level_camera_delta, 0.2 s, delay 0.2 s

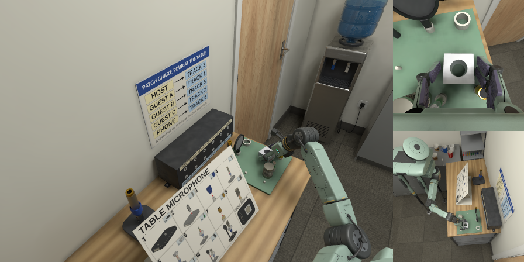R 289 787 757, -37 81 45, 77 -1 64, 76. Base. Camera 828, -4 64 77, 100 6 0

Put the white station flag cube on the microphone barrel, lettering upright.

R501499500500499500471 B500500500
